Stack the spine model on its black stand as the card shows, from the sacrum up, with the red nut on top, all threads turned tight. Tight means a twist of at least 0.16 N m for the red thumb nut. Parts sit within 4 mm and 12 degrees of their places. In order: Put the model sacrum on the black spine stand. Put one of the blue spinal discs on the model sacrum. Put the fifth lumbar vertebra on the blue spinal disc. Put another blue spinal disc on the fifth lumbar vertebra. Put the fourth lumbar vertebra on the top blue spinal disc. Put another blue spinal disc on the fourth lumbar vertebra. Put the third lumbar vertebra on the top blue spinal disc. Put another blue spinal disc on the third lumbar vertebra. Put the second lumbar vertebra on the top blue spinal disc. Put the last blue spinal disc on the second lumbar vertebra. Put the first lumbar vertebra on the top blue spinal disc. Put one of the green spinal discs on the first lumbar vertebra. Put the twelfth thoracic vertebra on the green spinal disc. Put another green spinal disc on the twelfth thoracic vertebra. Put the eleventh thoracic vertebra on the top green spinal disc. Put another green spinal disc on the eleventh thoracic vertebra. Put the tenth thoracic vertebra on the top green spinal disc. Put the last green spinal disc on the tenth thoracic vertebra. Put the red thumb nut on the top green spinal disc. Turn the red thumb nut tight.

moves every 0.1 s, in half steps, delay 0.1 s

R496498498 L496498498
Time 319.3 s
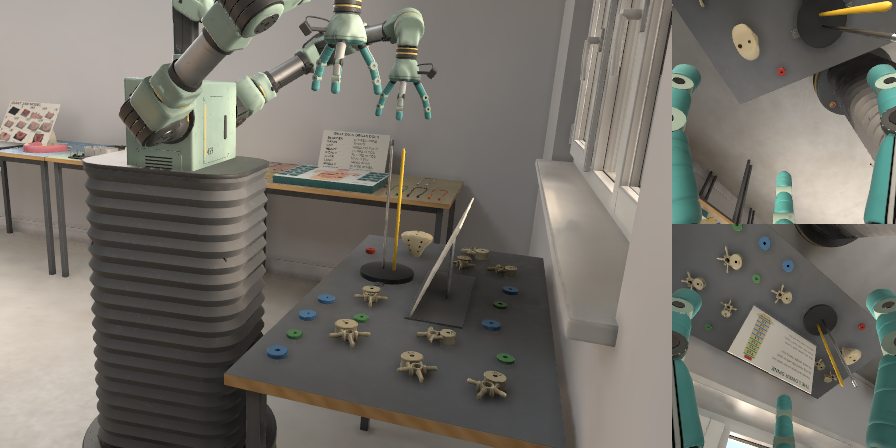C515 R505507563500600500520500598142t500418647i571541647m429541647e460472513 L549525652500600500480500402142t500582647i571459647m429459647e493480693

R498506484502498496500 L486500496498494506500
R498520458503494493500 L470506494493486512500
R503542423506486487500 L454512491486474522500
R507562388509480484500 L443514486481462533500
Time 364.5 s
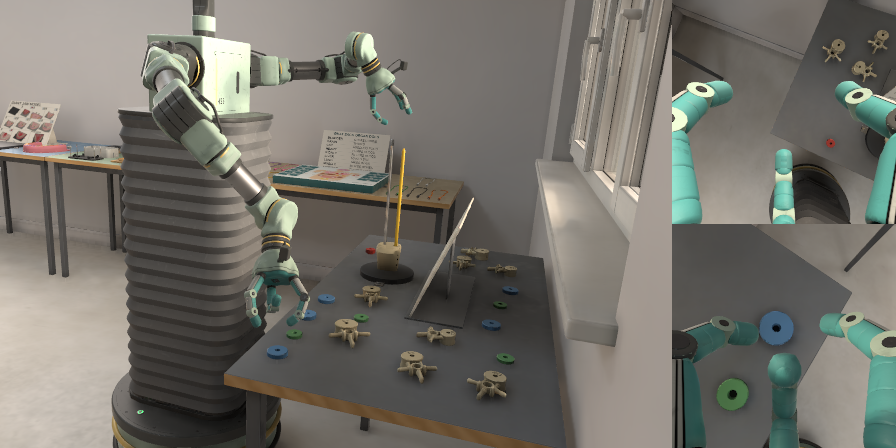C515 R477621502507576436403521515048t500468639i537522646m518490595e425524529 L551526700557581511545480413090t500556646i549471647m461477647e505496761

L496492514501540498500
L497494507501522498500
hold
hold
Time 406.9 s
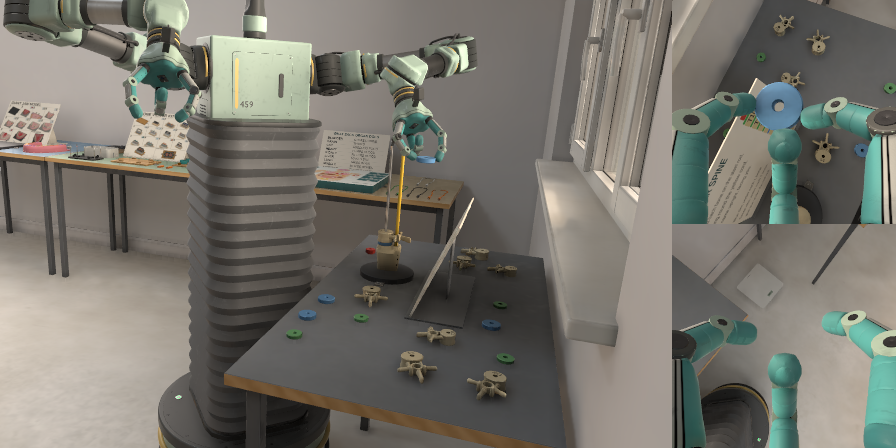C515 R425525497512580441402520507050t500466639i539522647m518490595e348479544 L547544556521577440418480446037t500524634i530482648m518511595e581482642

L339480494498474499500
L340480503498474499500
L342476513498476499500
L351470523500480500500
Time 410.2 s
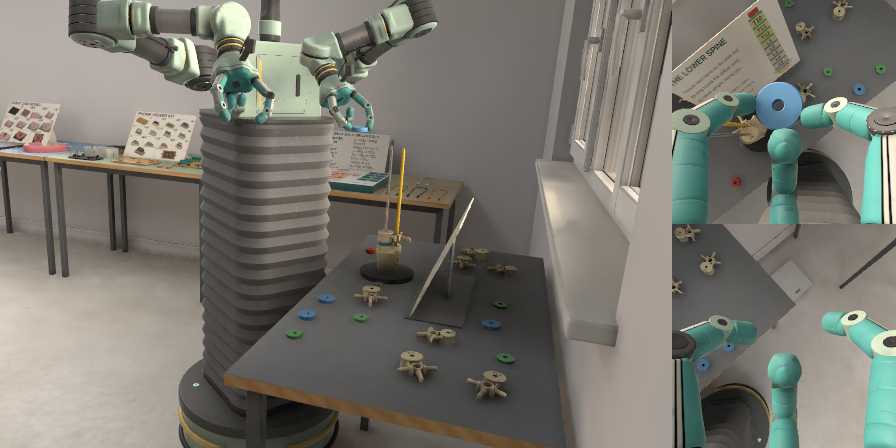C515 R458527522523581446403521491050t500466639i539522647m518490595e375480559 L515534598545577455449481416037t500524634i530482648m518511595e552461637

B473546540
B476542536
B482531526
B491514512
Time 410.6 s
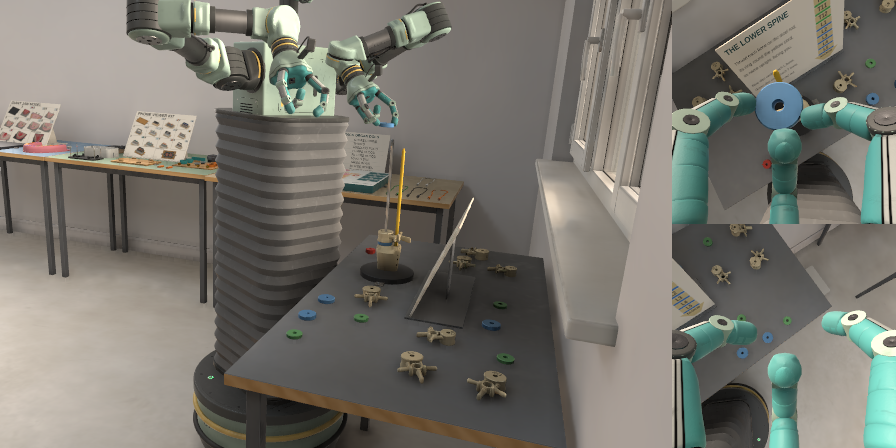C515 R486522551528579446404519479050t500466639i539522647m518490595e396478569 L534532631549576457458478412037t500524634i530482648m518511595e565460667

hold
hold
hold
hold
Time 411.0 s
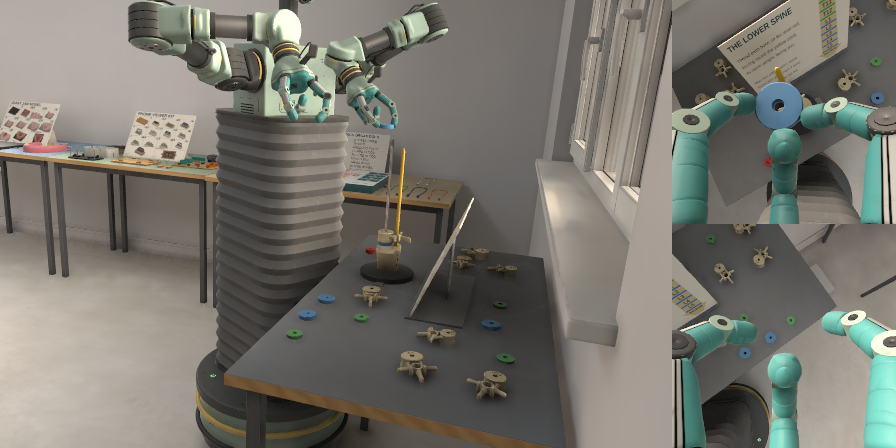C515 R484526545529581448404521480050t500466639i539522647m518490595e398480572 L532533627550577460458481411037t500524634i530482648m518511595e565461671

hold
hold
hold
hold
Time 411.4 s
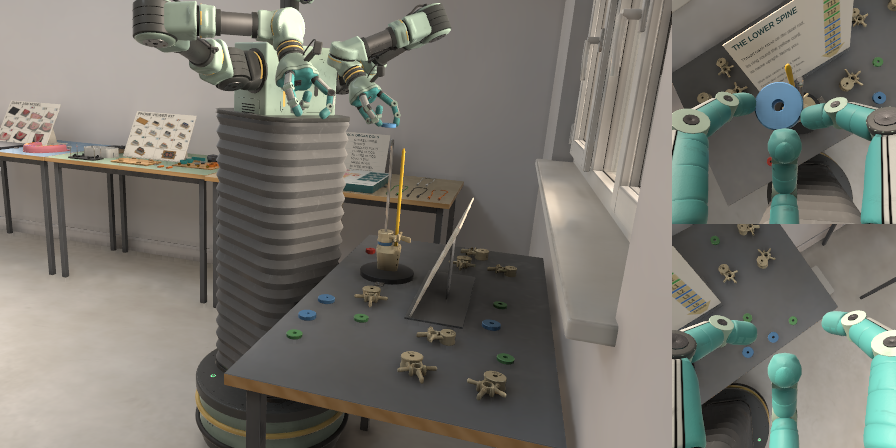C515 R487524550528580447404520479050t500466639i539522647m518490595e400479572 L534533631550576459459479411037t500524634i530482648m518511595e566461673

hold
hold
hold
hold
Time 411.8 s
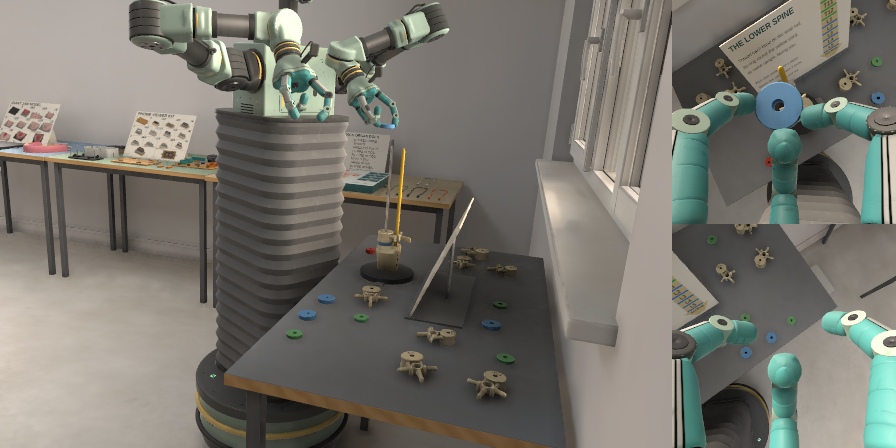C515 R485525547529580448404521479050t500466639i539522647m518490595e399479572 L533533629550576459458480411037t500524634i530482648m518511595e566461672

L512502488
L519510467
L520518454500498500500
L517522460
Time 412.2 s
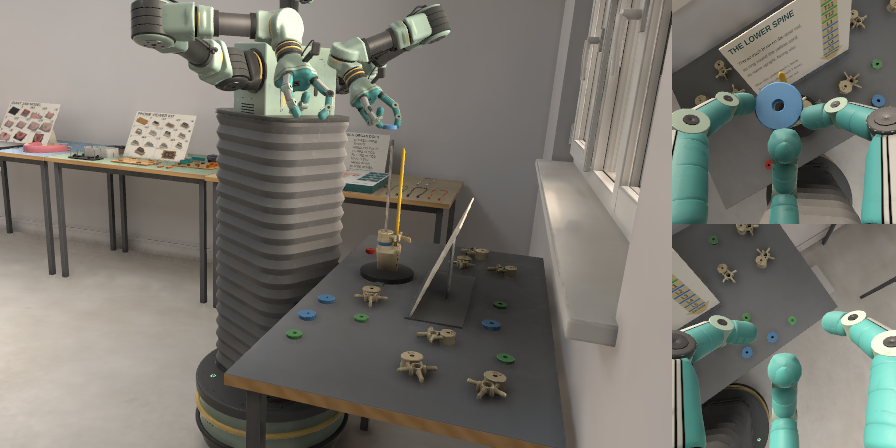C515 R486524549528580447404520479050t500466639i539522647m518490595e399479572 L535534626550576459459479411037t500524634i530482648m518511595e566462672

L510522476
L506518492
L502514501497500501500
L500512504
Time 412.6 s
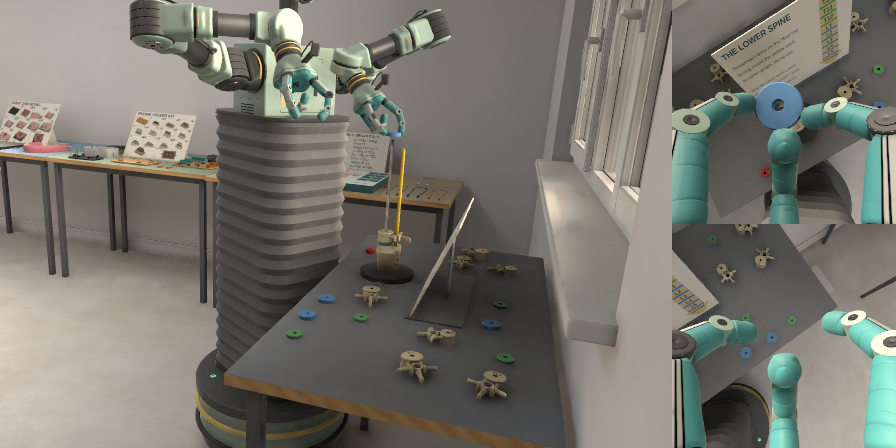C515 R486525548529580447404520479050t500466639i539522647m518490595e399479572 L537538621550576460459480411037t500524634i530482648m518511595e567465671

L500512504
L500512504
L499516502
R499498502 L499520502
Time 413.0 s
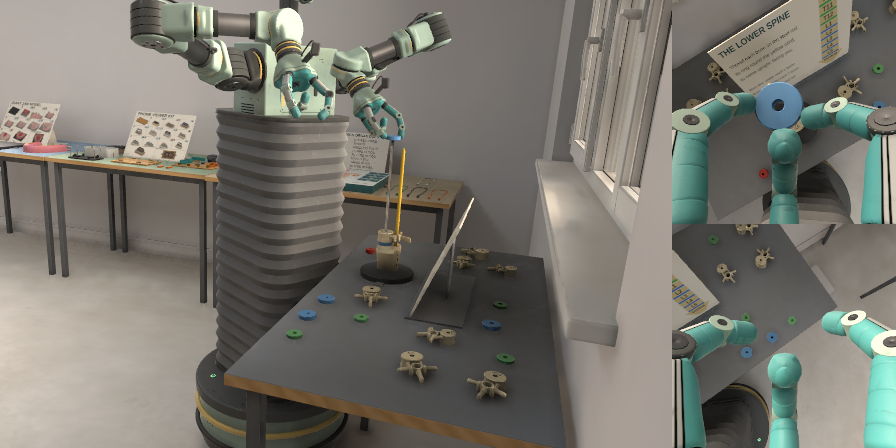C515 R486525548529580447404520479050t500466639i539522647m518490595e399479572 L537540622550576459459479411037t500524634i530482648m518511595e567467670

L498532504
L500548504
L500576504e490542472
L501600503e487558464
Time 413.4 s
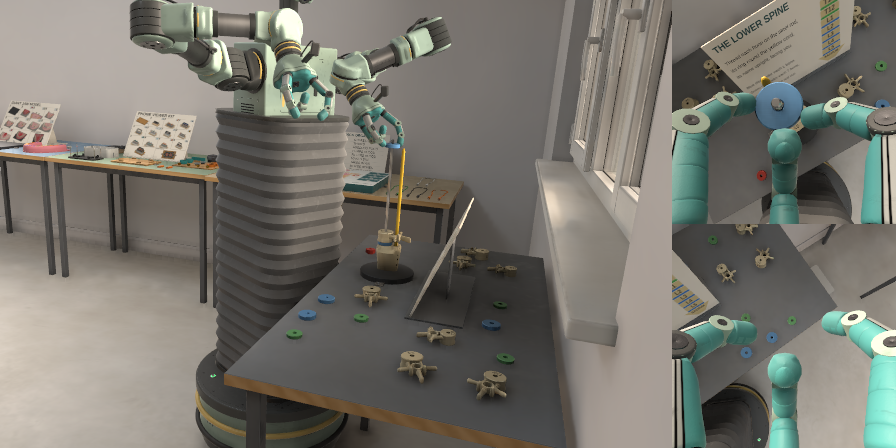C515 R486525548529580447404520479050t500466639i539522647m518490595e399479572 L537546622550576459460479411037t500524634i530482648m518511595e567471668

L499618502
L498626504
L500630504e480584461
L500630504e461562455
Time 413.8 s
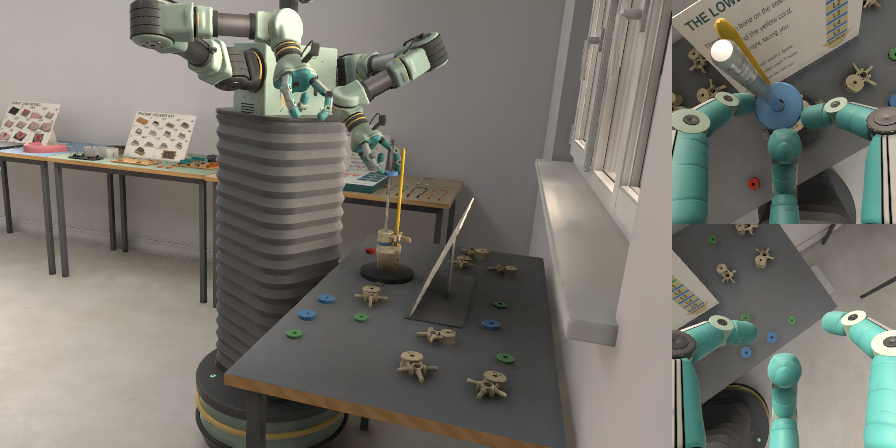C515 R486525548529580447404520479050t500466639i539522647m518490595e399479572 L537566621550576459460479411037t500524634i530482648m518511595e565482662

L500622504e445540450
L500612504e438536452
L499602502e438538456
L501594503e444542463
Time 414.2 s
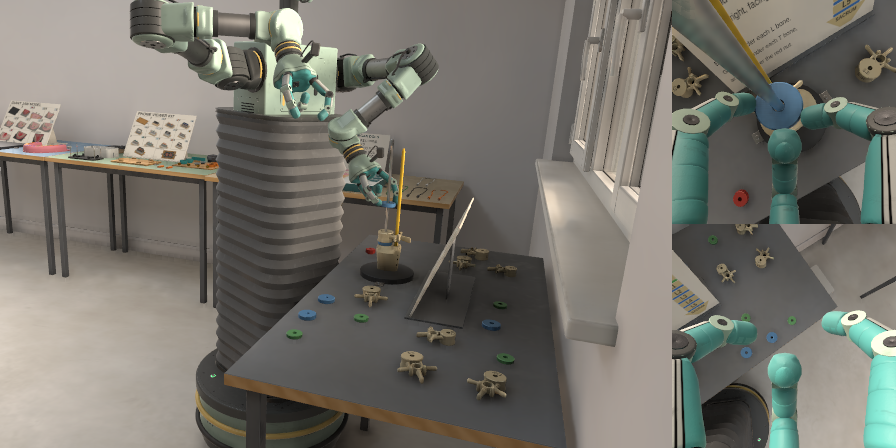C515 R486525548528580447404520479050t500466639i539522647m518490595e399479572 L537587622550576459459479411037t500524634i530482648m518511595e556491654

L501576503e452538471
L500556504e467528480
L499536502e481526490
L499520502e493520495
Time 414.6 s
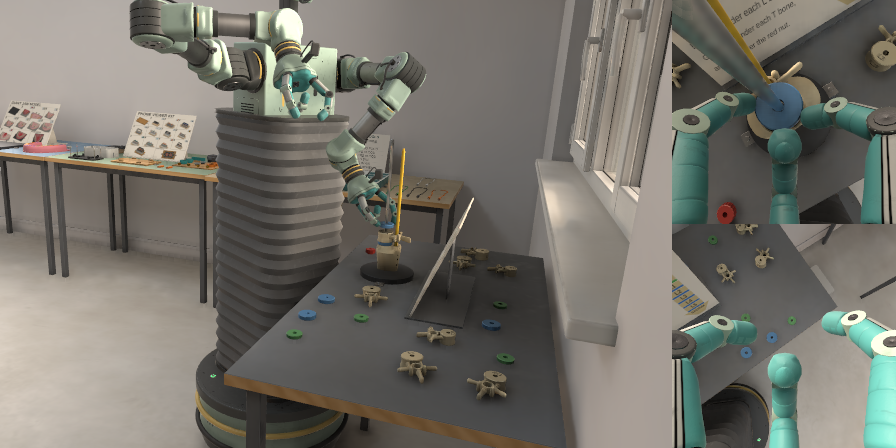C515 R486525548528580447404520479050t500466639i539522647m518490595e399479572 L537600622550576459460479411037t500524634i530482648m518511595e548497648

L499512502e497514501
hold
hold
hold
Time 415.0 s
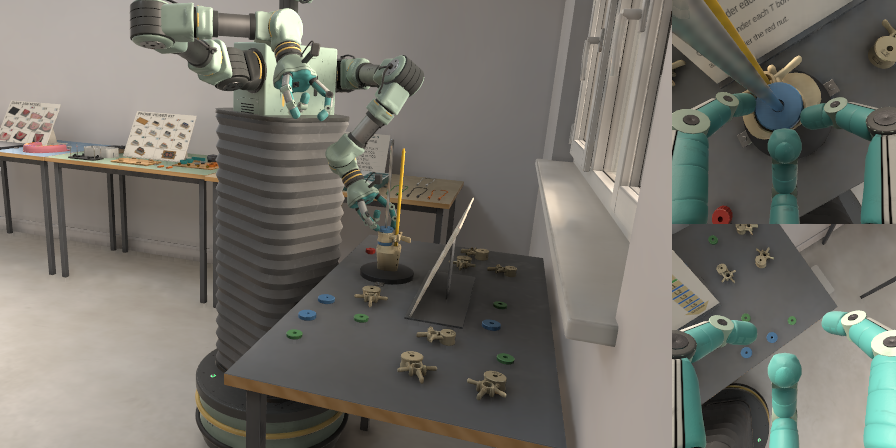C515 R486525548528580447404520479050t500466639i539522647m518490595e399479572 L537603621550577459459479411037t500524634i530481648m518511595e546499647

hold
hold
Lt500508503i505498500
Lt500509504i504499499
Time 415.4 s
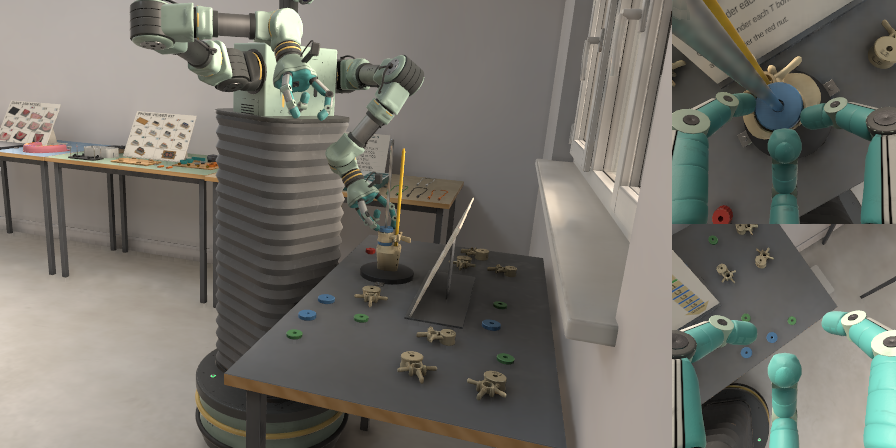C515 R486525548529580447404520479050t500466639i539522647m518490595e399479572 L537602621550577459459479411037t500524634i530481648m518511595e546499647

Lt500509504i504500499
Lt500507502i503499499
Lt500503501i504498500
Lt500501500i504497500
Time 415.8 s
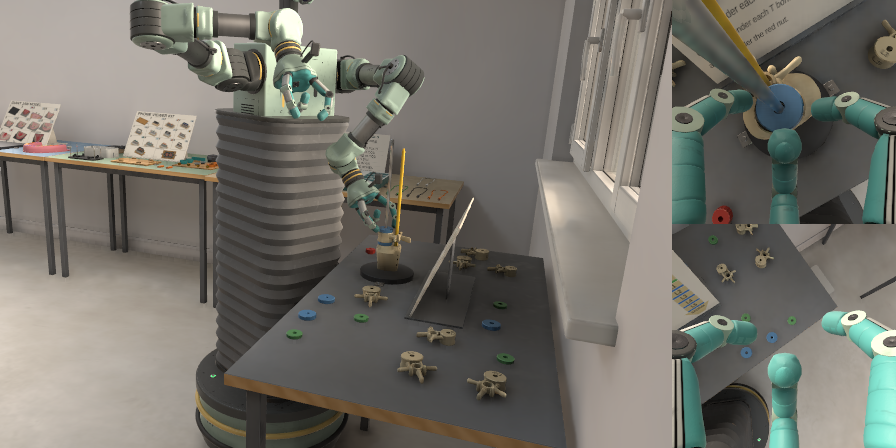C515 R486525548529580447404520479050t500466639i539522647m518490595e399479572 L537602621550577459459479411047t500535638i535481647m518511595e546499647

Li504497500
Lt500499499i504497499
hold
Lt500499499
hold
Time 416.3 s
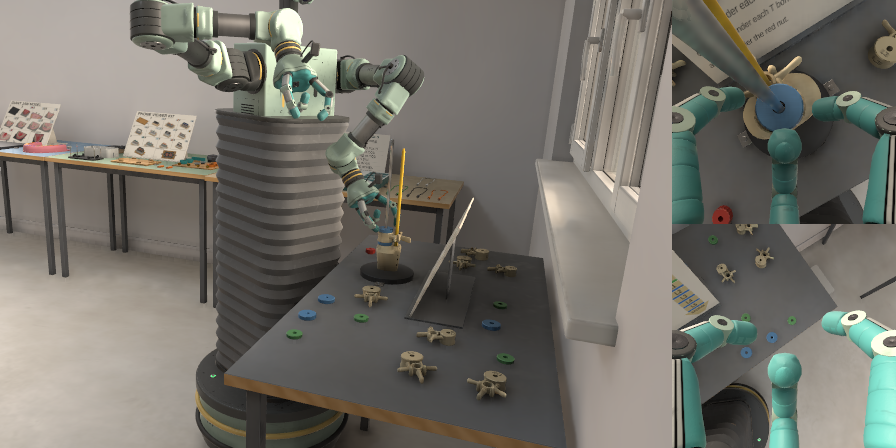C515 R486525548529580447404520479050t500466639i539522647m518490595e399479572 L537602621550577459459479411052t500534637i540477646m518511595e546499647

hold
L493484517
L484470532e483472493
L471450553e468458488
L465432566502498501500e475448493
L482404566507490505500e524432521
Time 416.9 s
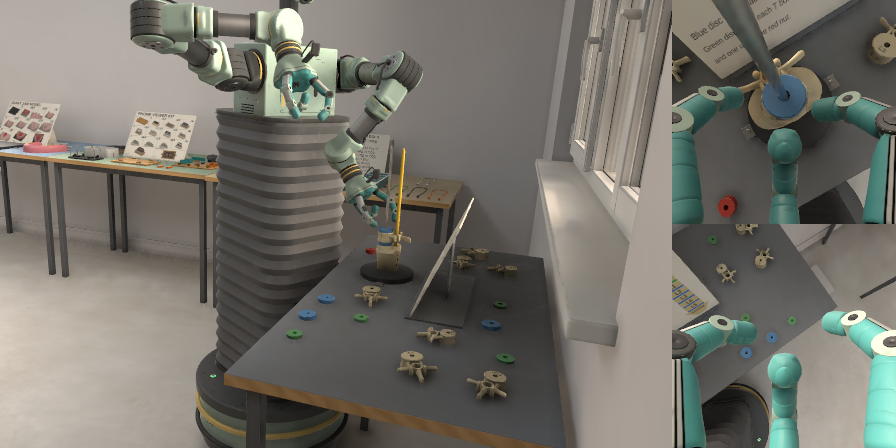C515 R486525548528580447404520479050t500466639i539522647m518490595e399479572 L535599625550577459459479411052t500534637i540476646m518511595e544495646

L508376558513480510500e567404552
L538356549518472514500
L555350543519472517500
L566352544516476518500
